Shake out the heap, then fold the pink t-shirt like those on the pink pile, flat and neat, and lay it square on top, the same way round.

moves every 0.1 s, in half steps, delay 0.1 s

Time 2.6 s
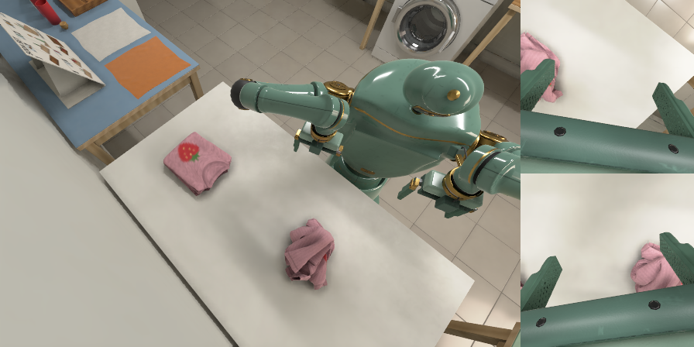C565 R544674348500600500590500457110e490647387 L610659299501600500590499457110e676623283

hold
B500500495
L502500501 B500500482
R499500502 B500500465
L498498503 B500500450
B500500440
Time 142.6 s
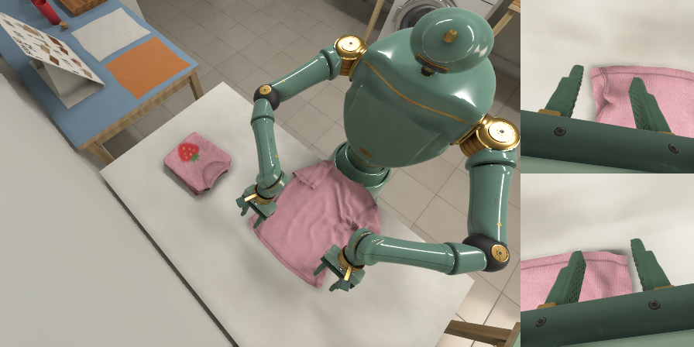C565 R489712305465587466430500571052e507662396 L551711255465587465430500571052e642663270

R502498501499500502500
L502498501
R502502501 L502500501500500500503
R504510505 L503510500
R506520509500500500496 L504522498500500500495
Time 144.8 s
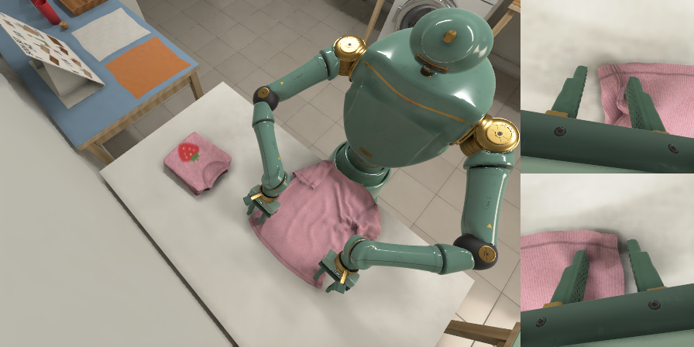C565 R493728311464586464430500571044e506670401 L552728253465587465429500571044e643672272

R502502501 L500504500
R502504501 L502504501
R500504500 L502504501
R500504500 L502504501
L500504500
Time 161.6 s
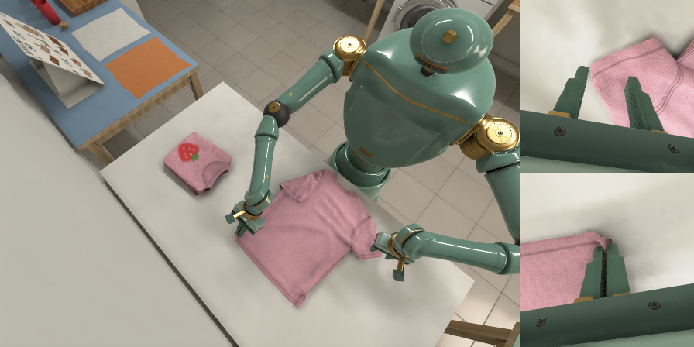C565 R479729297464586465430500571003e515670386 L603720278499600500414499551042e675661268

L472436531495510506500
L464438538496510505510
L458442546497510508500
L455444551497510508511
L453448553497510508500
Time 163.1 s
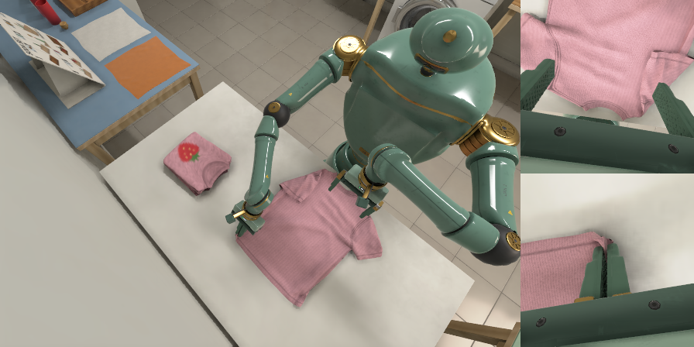C565 R479729297464586465430500571003e515670386 L567684311481597487429495571110e632644273

hold
hold
hold
L490506510501502498494
L478516519502502497482
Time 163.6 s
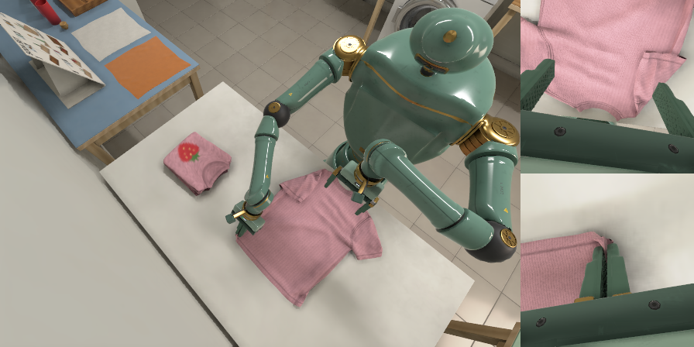C565 R479729297464586465430500571003e515670386 L564683312480597487430495571109e629643275

L465530527503502492500
L459538532504502491488
L459544535507502490500
L461546533507502490489
L463548530506502492500
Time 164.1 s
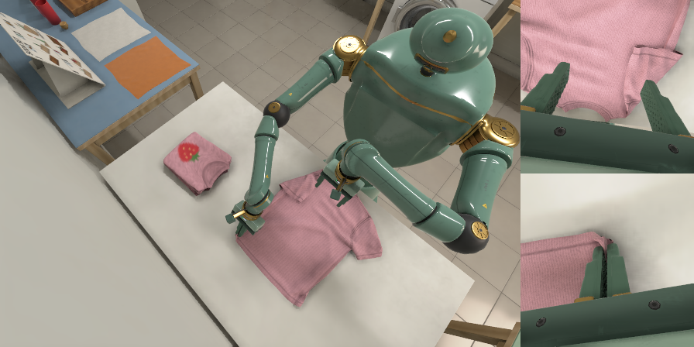C565 R479729297464586465430500571003e515670386 L555691319486599491431497572080e619647280

L467548528506502492488
L472550524506502492500
L474552521506502492488
L478554519504502491500
L482554514504500491497
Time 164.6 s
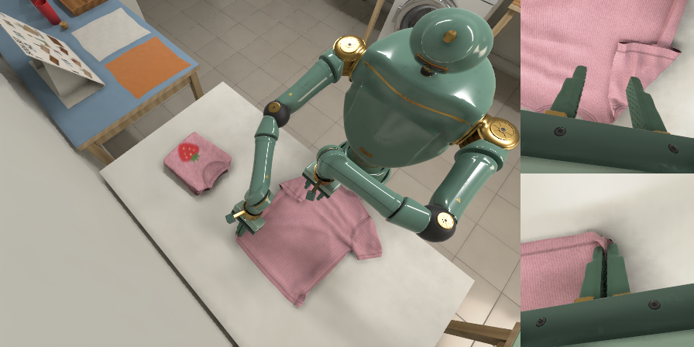C565 R479729297464586465430500571003e515670386 L546707326496600498432499574045e607656289

L484554511504500495500
L484558508503500500497
L487560508
L489560504
L493550502
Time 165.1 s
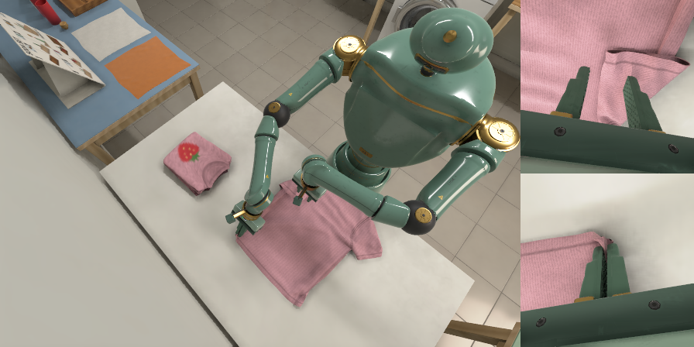C565 R479729297464586465430500571003e515670386 L542721328500600500432500574039e605664294

L496536502
L499518502
L502506501500500500503
hold
L500498500500500500496
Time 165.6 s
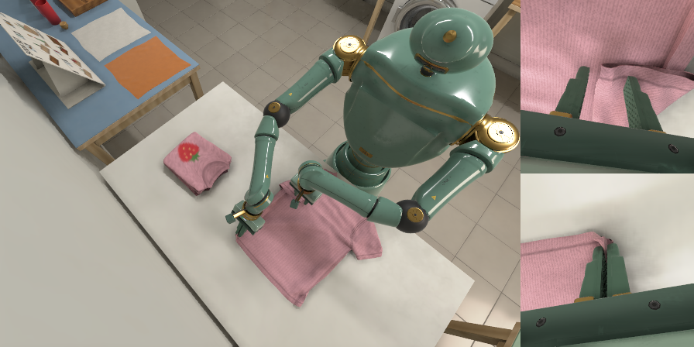C565 R479729297464586465430500571003e515670386 L541730329500600500432500574042e604669295

hold
L502498501
hold
hold
hold
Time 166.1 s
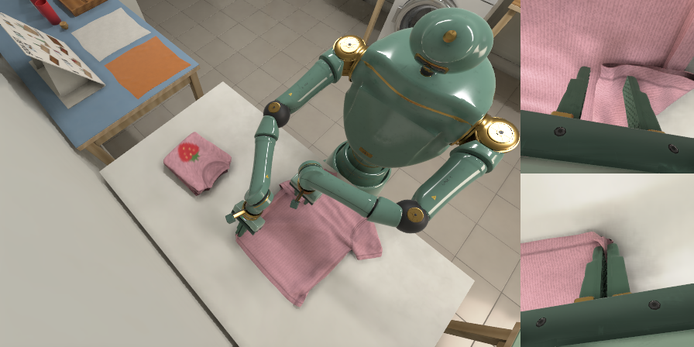C565 R479729297464586465430500571003e515670386 L541729329500600500432500574038e604669295

L500502500
L500506500
L502510501
L502510501
L502510501e503514502
L502510501
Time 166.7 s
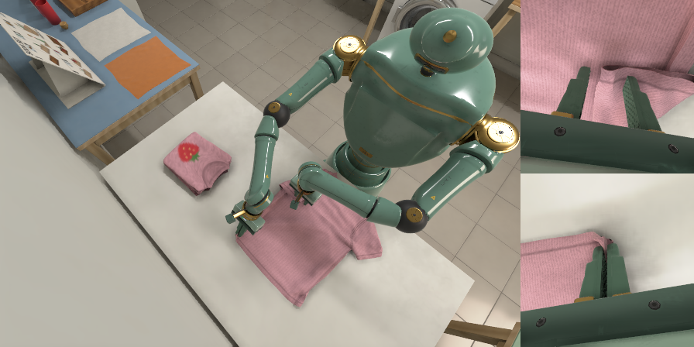C565 R479729297464586465430500571003e515670386 L541731329500600500432500574038e604670296

L501510498
L502498501
L502498501
L500500500
hold
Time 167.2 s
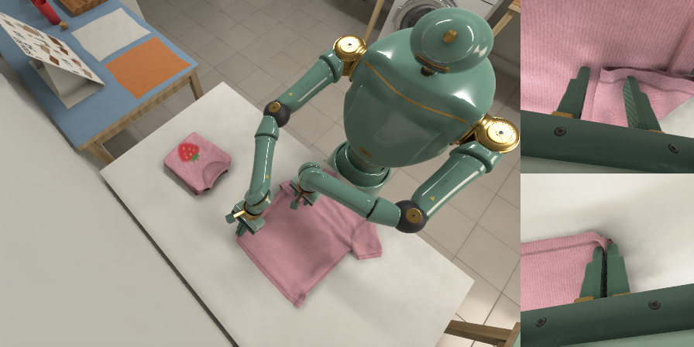C565 R479729297464586465430500571003e515670386 L541732329500600500432500574038e605671296

hold
hold
L501498498499500502494
L502498497499500502490
L505498496500500500490
L505498496498500499490
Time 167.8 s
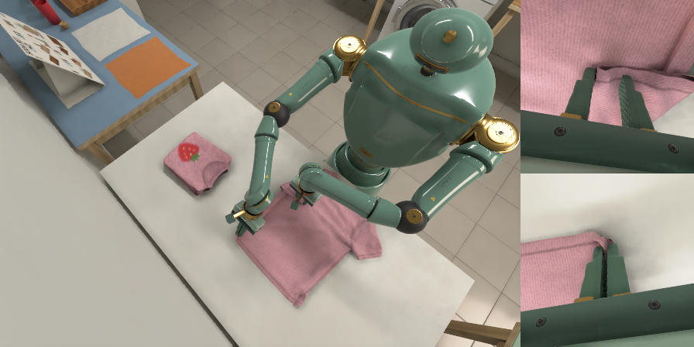C565 R479729297464586465430500571003e515670386 L541732328499600500432500574024e605671296

L504498498
L504500498500500500492
L504500498
L504500498500500500497
L504500498
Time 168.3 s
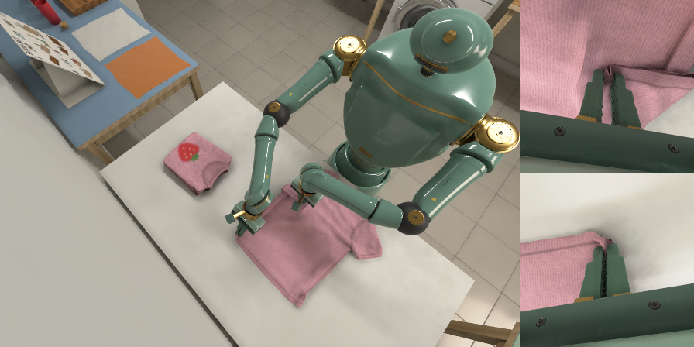C565 R479729297464586465430500571003e515670386 L542732328500600500432500574005e606671295

L504500495500500500495
L504500495
L504500498
L503500500
hold
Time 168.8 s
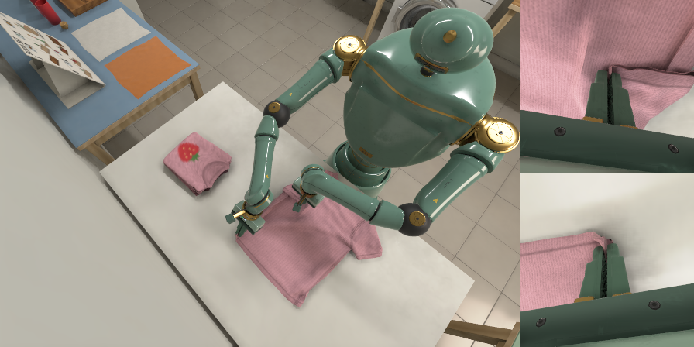C565 R479729297464586465430500571003e515670386 L543732327500600500432500574003e607671294

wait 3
R505490496 L504490501500498500500
R508484493 L507480500
R509480492 L507476500500498500500
R510480493 L506476502501496498500
R510480493 L505476504
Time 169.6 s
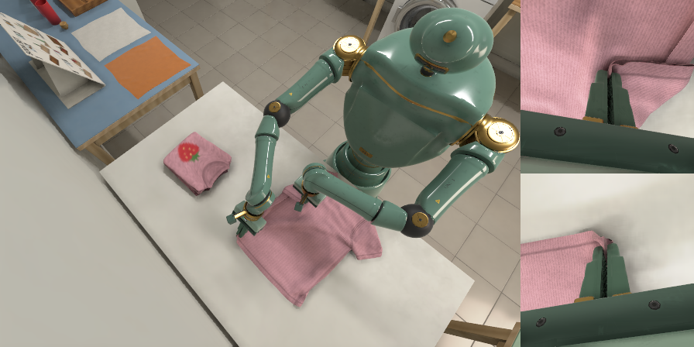C565 R480726296464586465430500571003e516668385 L544728327500600500431500572003e607669292

R509480492 L506476502500496500500
hold
hold
hold
hold
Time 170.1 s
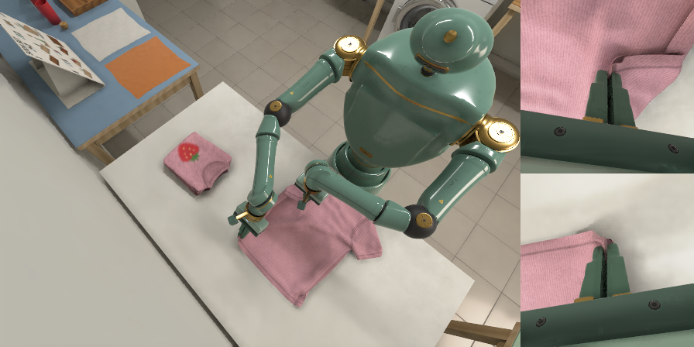C565 R482723294464586465430500571003e516667384 L545725327500600500429500571003e607667291

L502498501
R503496500 L502496501
R506490495 L503490500500498500500
R510484490 L506482499500494500500
R515476486 L511474498500488500500
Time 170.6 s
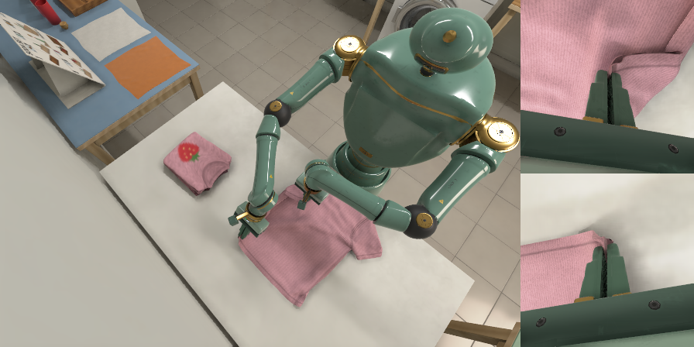C565 R482722294464586465430500571003e516667383 L545724327500600500429500570003e607667291

R520470483 L517468498498484499500
R522470481 L518470499500484497500
R519474482 L520474497501484498500
R518482483 L518482496500484500500
R519490484 L520488497500482500500
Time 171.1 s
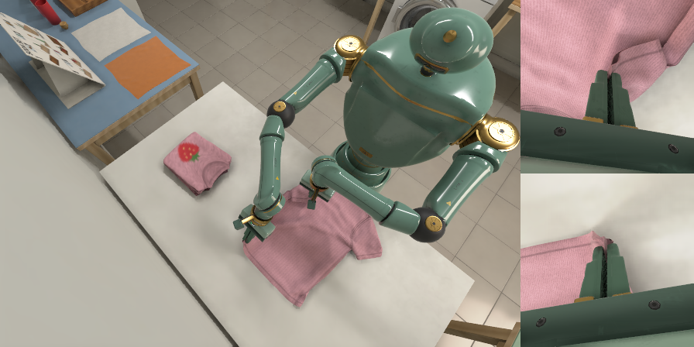C565 R487715289464587465430500571003e518663379 L550716326500600500419500559003e610663288

R516496485 L521494496500480500500
R515498486 L522500494500480500500
R515500486 L525502493501478498500
R512502487 L526502495501478498500
R513504490 L526504495500478500500
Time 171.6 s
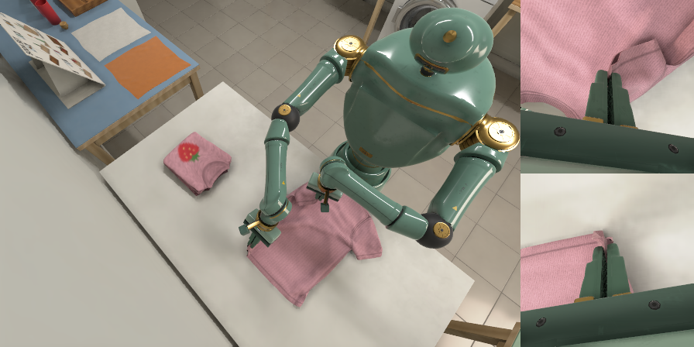C565 R491715285465587465430500571003e522662375 L555716325500600500410500543003e614665285

R513504490 L526504495500478500500
R513504490 L526506495498476499500
R514506488 L526506495498478499500
R513506490 L526508495500478500500
R514506488 L528508493501478498500
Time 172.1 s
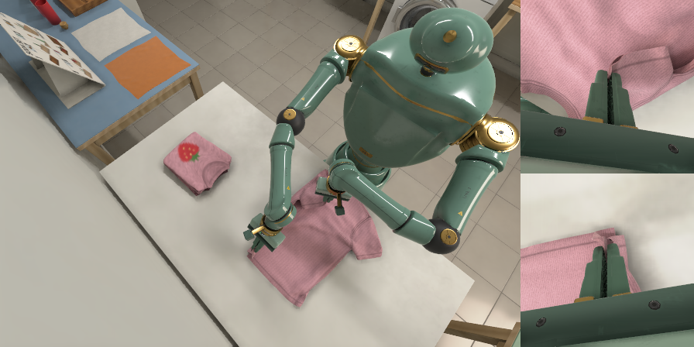C565 R495717281465587465430500571003e527663371 L563718323500600500402500521003e621668281

R514510488 L525512493501480498500
R515514486500500500500 L524516495500482500500
R514516488 L526520495500482500500
R515518486 L526524495500482500500e524512491
R515520486 L526526495500482500500e524512491
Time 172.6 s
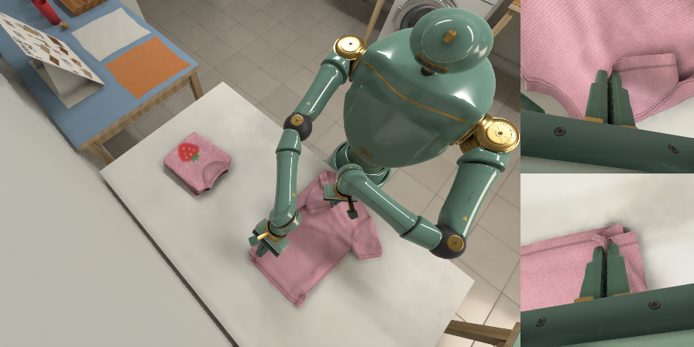C565 R498720278465587465430500571003e532664368 L569722321500600500400500505003e626672279

R514522488 L525528496500484500500
R512518491 L520524497500486500500
R510512493 L514518498500490500500
L508510499500494500500
hold
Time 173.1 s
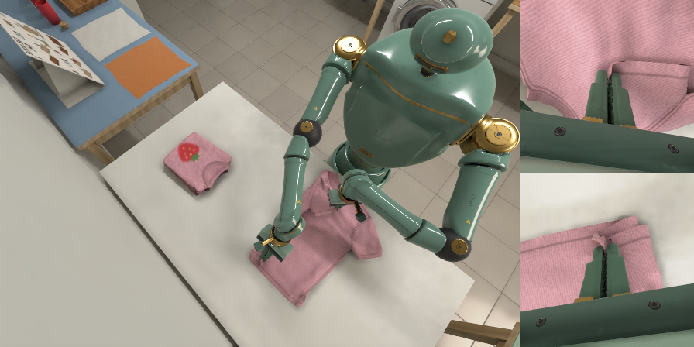C565 R501725275465587465430500571003e539667363 L575728320500600500400500492003e631676278

hold
hold
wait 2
R498498499
hold
hold
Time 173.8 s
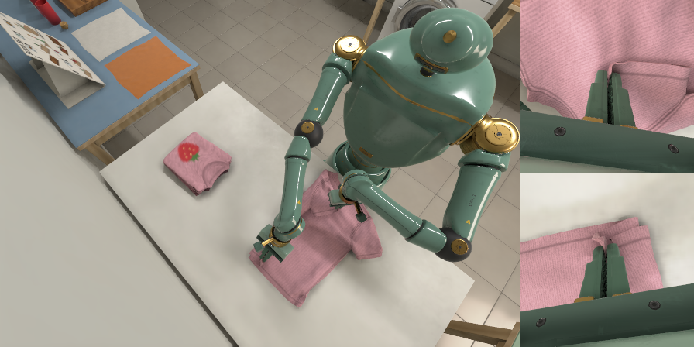C565 R501725275465587465430500571003e540667363 L575728320500600500400500492003e632677278

hold
R498500503 L498500503
R494504508 L495502506e492492501
R493506510 L494504508e489488502
R491506508 L494504508e489492502
R491506508 L494504508
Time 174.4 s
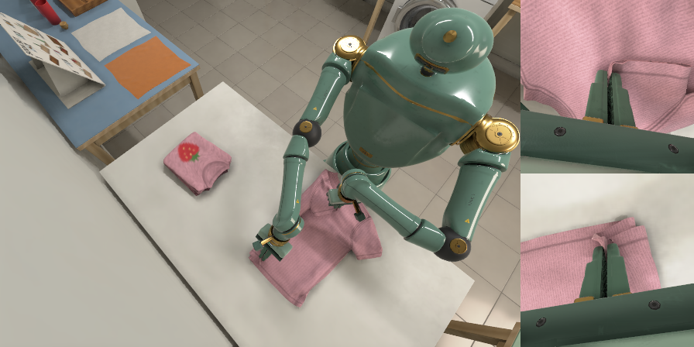C565 R500726276464587465430500571003e539667364 L574729321500600500400500492003e630675278

R494504508 L494502508
R496502505 L496500505
R499500502
hold
L500500500
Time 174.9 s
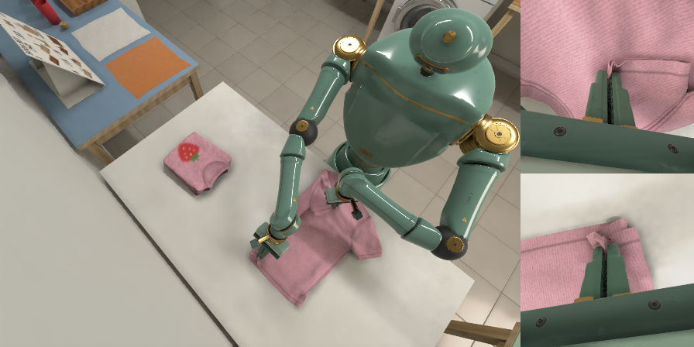C565 R498727277465587465430500571003e537668365 L572730323500600500400500492003e629675278

hold
R500498500500500500514 L502500501500500500515
R500498500500500500511 L502498501500500500511
hold
hold
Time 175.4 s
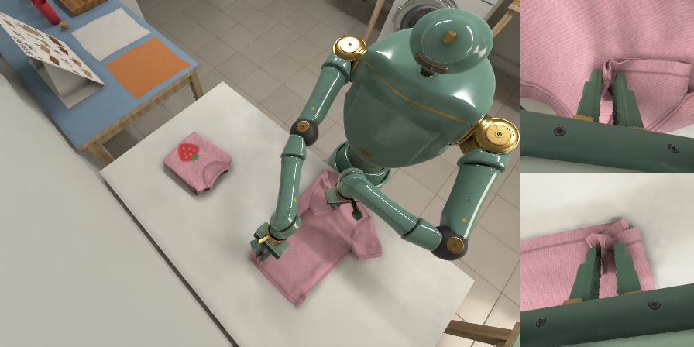C565 R498727277465587465430500571014e537668365 L572730322500600500400500492014e629675278

hold
hold
R502498501500500500514 L500500500500500500512
R500494503 L500496500
R500486503500500500516 L502486501500500500516
R505468504 L502466501
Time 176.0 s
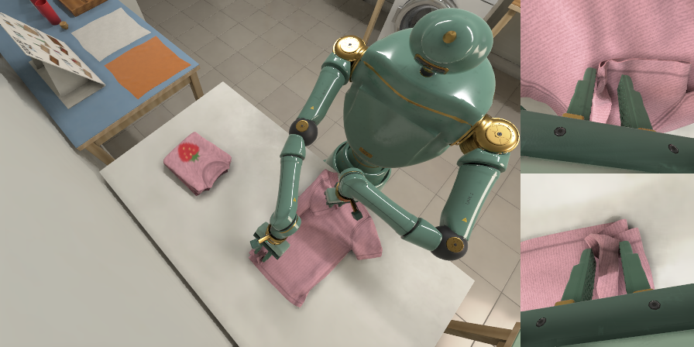C565 R498727277465587465430500571032e536668365 L572729322500600500400500492030e629675278

R508454506 L502454501
R505466506 L502468501
L502488501
hold
hold
